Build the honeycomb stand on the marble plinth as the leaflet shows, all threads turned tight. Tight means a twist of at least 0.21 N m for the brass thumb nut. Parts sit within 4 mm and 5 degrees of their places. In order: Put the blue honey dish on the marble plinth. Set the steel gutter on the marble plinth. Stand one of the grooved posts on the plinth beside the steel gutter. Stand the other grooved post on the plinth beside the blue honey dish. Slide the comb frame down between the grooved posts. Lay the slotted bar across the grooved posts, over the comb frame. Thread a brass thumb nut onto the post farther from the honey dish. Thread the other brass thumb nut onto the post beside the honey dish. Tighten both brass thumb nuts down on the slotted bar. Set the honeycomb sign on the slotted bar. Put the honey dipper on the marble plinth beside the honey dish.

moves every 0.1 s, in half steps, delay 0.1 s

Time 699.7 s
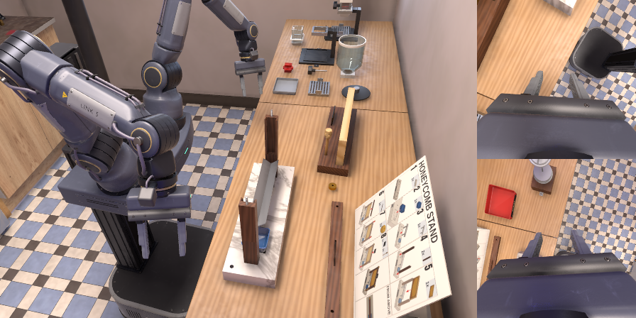C542 R458655352496591458401491491058e395582415 L506700562506593464401500485054e461585558

B537554447
B541558442
B542559442
B542560442
B539557444
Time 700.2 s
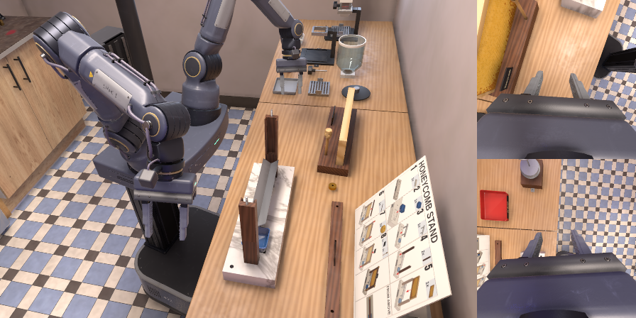C542 R457655363488591460401491510058e408582437 L544700559498593463400500504054e499585564

B538555446
B534549452
B530544457
B526538462
B521531470
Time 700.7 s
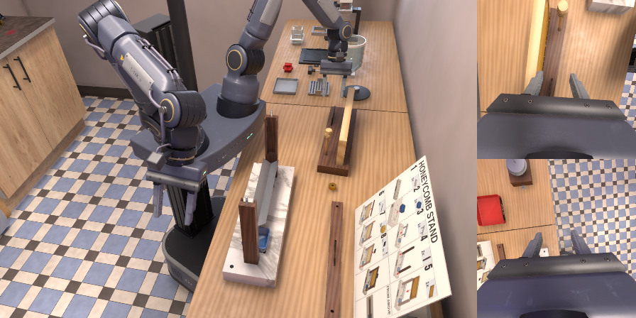C542 R459655373481591462404491528058e423582455 L580701551491593464403500522054e536585563

B514522479
B508513488
hold
hold
hold
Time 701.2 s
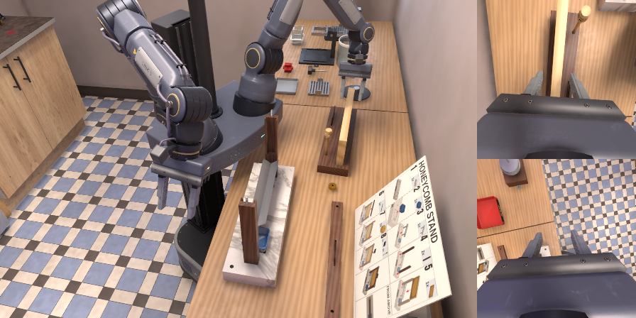C542 R460655377478591464407491534058e429582461 L593701546489593465404500529054e550585562

hold
hold
hold
hold
L497498501
L497498503
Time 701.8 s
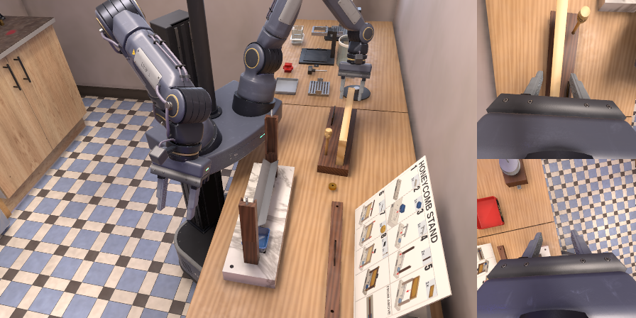C542 R460655377478591464407491534058e430582461 L592700546489593465404500529054e550585561

L497498503
hold
L497498501
hold
L497498501
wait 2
L497510497
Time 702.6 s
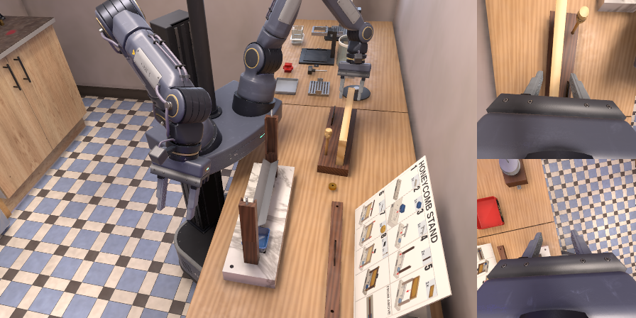C542 R459655377478591464407491534058e430582461 L592700546489593465404500529054e549585562

L496524492
L494540487
L495548485
L493548485
L495542485
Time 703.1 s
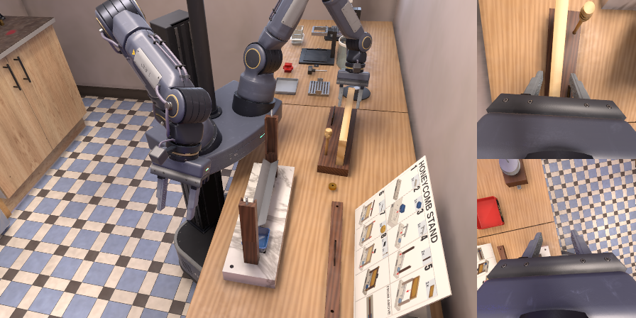C542 R460655377478591464407491534058e430582461 L591709543489593465404500529054e555588558

L495528490
L496520494
L497508497
hold
hold
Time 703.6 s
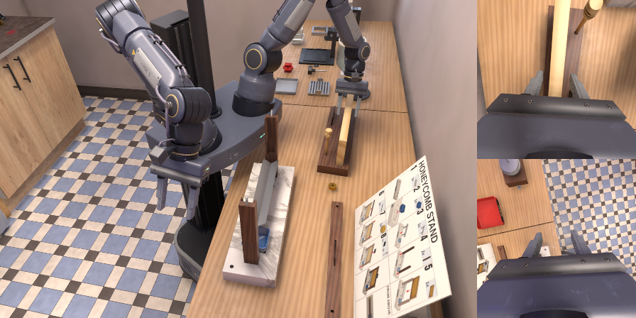C542 R460655377478591464407491534058e430582461 L591715540489593465404500529054e560591555

L499500502498500499464
hold
L499498502500500500500
hold
hold
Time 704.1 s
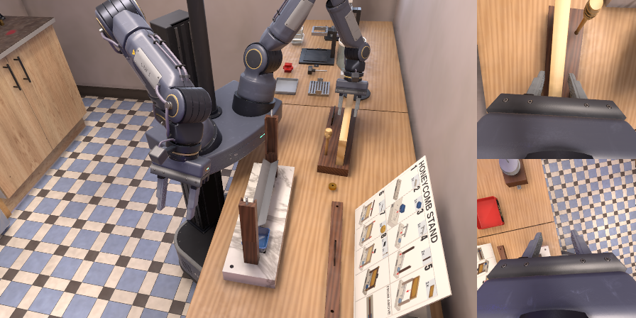C542 R460655377478591464407491534058e430582461 L591715540489593465404500529040e560591556

hold
hold
hold
hold
L499500502500500500490
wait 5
L497492501
L497480501
L499460502e468480505
L497444501e457472512
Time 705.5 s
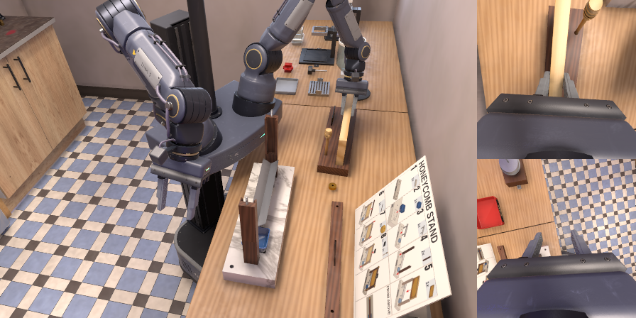C542 R460655377478591464407491534058e430582461 L591713541489593465404499529026e558590556

L496432499
L495418496
L493404491
L487394484
L480390480
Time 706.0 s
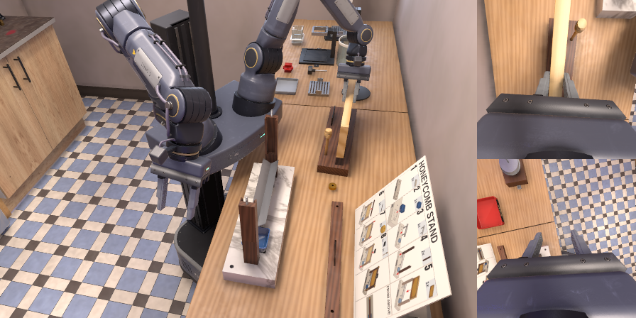C542 R460655377478591464407491534058e430582461 L590697540489593466404499529026e545583563

L479384477496498500500
L479382477
L479378475
L479378475496500499500
L479380475
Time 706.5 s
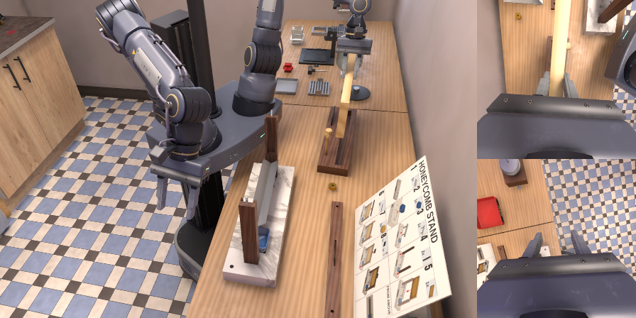C542 R460655377478591464407491534058e430582461 L585666534489593466404499528026e528585595

L477380475496500499500
L476380474496498499500
L471392468
L465406462
L452428446
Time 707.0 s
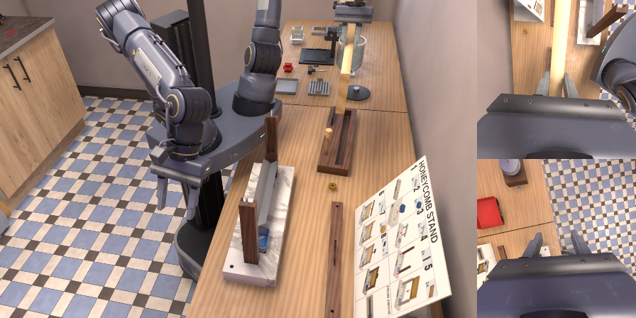C542 R460655377478591464407491534058e430582461 L579639527491593466403500526026e527588600

L440452433
L429474421497500501500
L424484417
L421490413500500500500
L423492414498500499500
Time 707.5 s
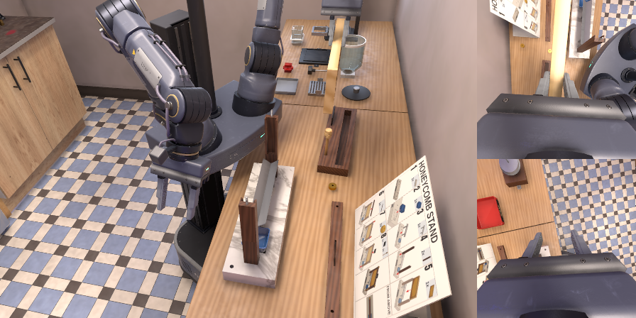C542 R460655377478591464407491534058e430582461 L565631510491593465403500525026e529587597

L421492413498500499500
L421492413
L421492413500500500500
L421494413
L422492411497500501500
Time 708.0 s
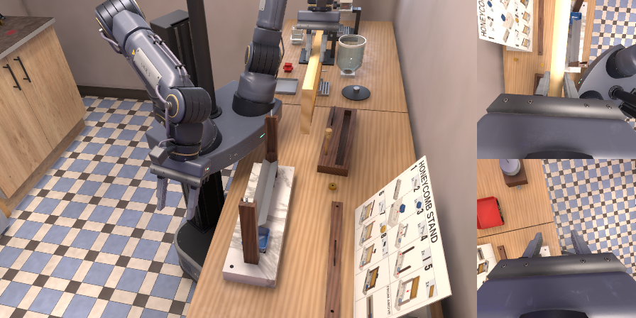C542 R459655377478591464407491534058e430582461 L543631486492593465403500524026e533582581

L423492414497500501500
L424492417498498499500
L423492414e483488413
L425492415
L425492415497500501500
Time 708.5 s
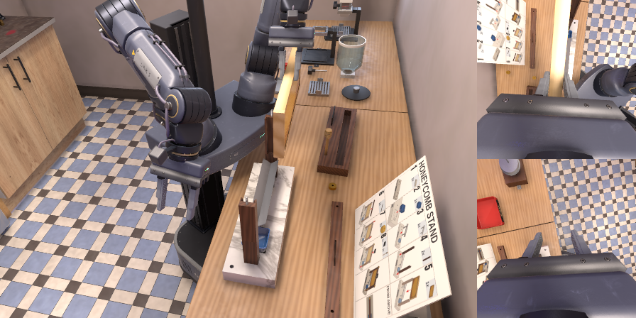C542 R459655377478591464407491534058e430582461 L523631463492593465403500522026e530578559

L431496421
L438502430
L456514452
L474522473
L491526490
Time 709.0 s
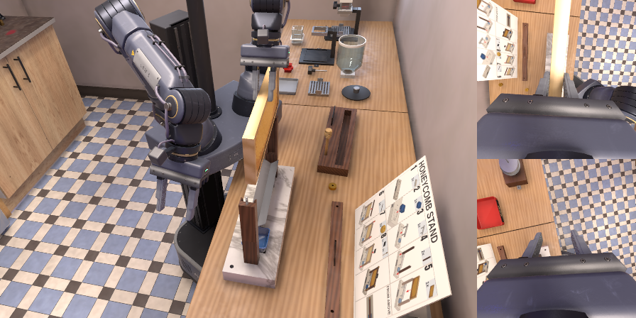C542 R459655376478591464407491534058e430582461 L508634444492593464403500522026e525579543

L496524499
L499516502
L500506504
L502500505
hold
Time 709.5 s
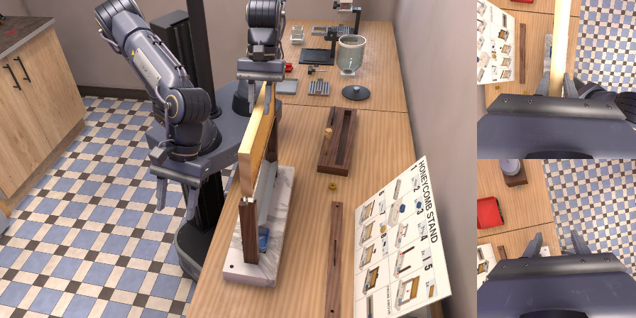C542 R459655376478591464407491534058e430582461 L507640443492593464403500522026e525580541

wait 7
L500492506
hold
hold
hold
L500494504500498500500
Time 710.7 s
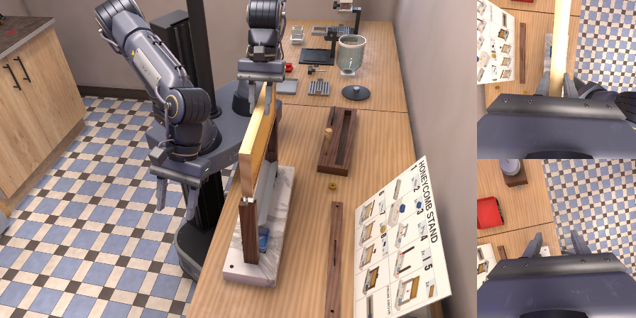C542 R459655376478591464407491534058e430582461 L507640443492593464403500522026e525579542

L500496506
L498502506
L498504506
L500506504
L500506504
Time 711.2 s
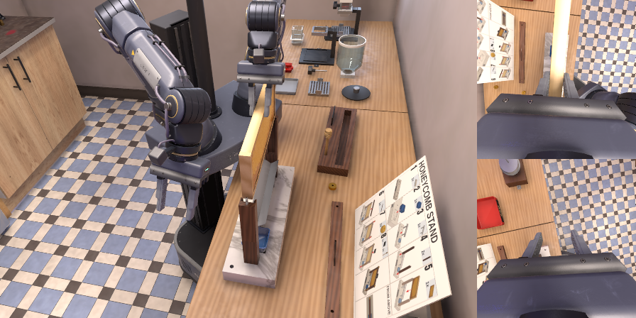C542 R459655376478591464407491534058e430582461 L507643444492593464402500521026e525580541

L500512504
L500516504
L500526504
L500536504
L500544506
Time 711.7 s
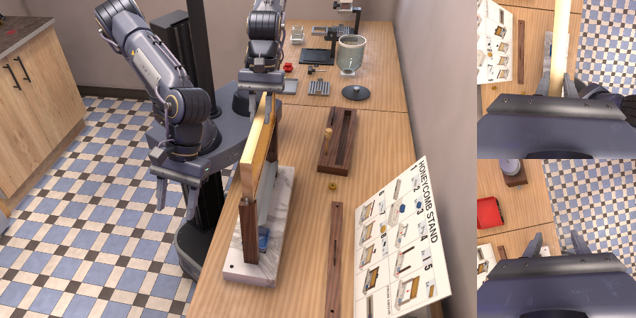C542 R459655376478591464407491534058e430582461 L507649443492593464402500522026e525580541

L500544506
L500544504
L499546504
L499546504
L500546506
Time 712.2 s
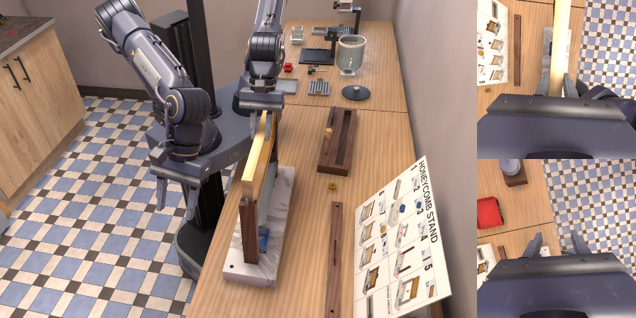C542 R459655376478591464407491534058e430582461 L507664443492593464402500521026e525581536

L500544504
L500544504
L500540504
L500536506
L500524504
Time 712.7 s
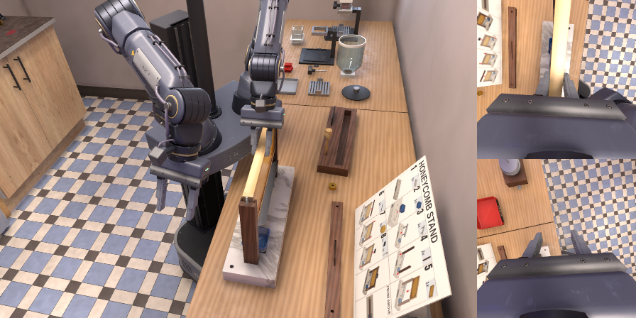C542 R459655376478591464407491534058e430582461 L507676443492593464402500521026e525582532

L500514504
L500504504
L499500504
hold
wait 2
L499502504500500500518
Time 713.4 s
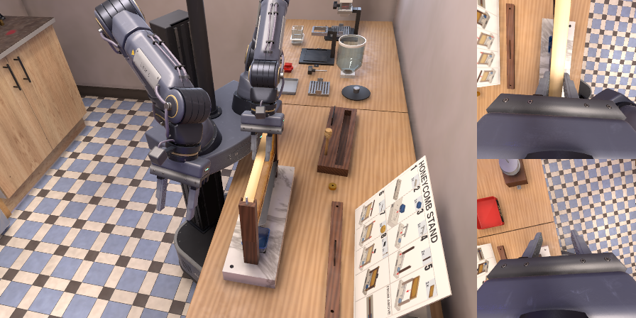C542 R459655376478591464407491534058e430582461 L507679443492593465402500521026e525583530

L499498504
hold
hold
L501498503
hold
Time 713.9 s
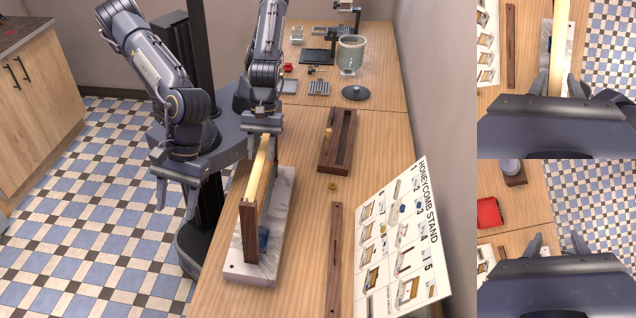C542 R459655376478591464407491534058e430582461 L506679443492593465402500522044e525583530

hold
hold
L500490506
L500480511
L503466516
L506458517
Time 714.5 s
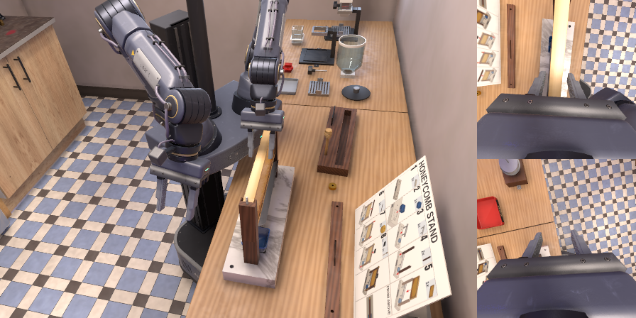C542 R459655376478591464407491534058e430582461 L507677444492593465402500521044e525583531

L521456508
L539462497499500502500
L561474480e520504499
L579484465497500501500
L591492455
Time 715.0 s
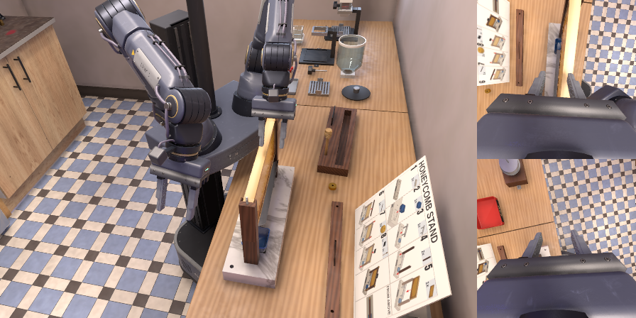C542 R459655376478591464407491534058e430582461 L518668442491593464402499522044e530582535

L597498451496498500514
L595508450
L588522453496500500500
L571546462496500500500
L555568471494500500500
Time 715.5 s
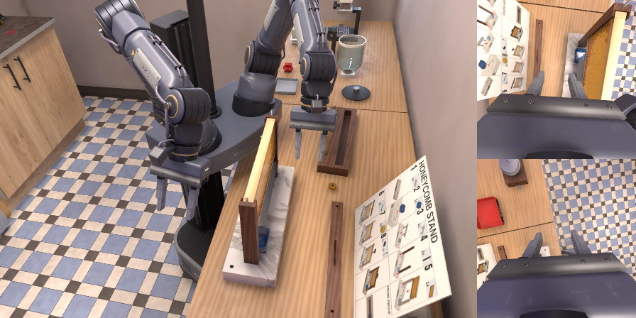C542 R459655376478591464407491534058e430582461 L541672429491592461402499521058e540589524

L542588479
L534598483496500500500
L532604484496500500500
L531606486496500500500
L531610486496500500500
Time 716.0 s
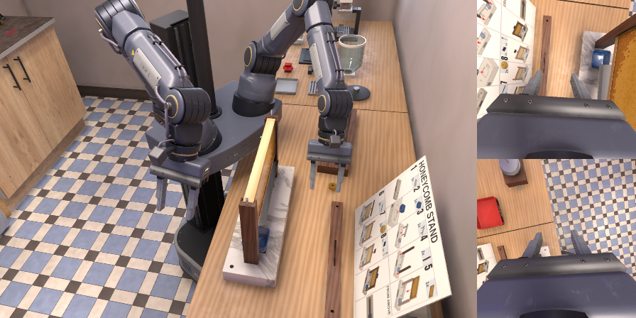C542 R459655376478591464407491534058e430582461 L550695424490591459402499522058e547598515

L532610484496500500500
L532608484496500500500
L529604485496500500500
L524592487496498500500
L521576491496498500500
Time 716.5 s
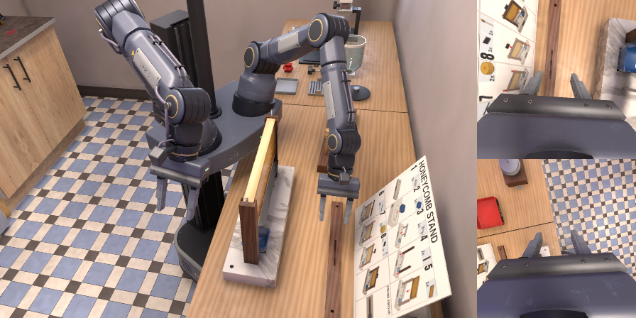C542 R459655376478591464407491534058e430582461 L558723419489589456402499522058e557616504

L513546494
L509528499
L504512500498500499500
hold
L499500502
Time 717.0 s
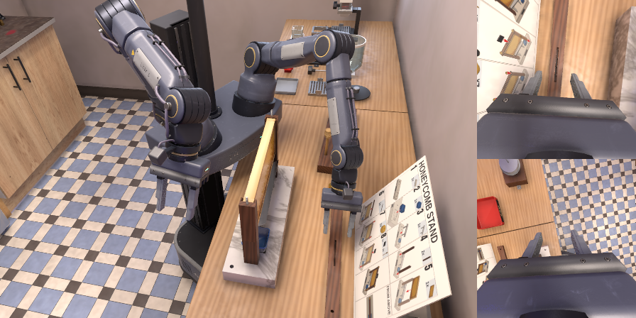C542 R459655376478591464407491534058e429582461 L560733418490588454402500521058e561626500

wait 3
L499508497
L496520492
L495536483
L495544479
L495544479
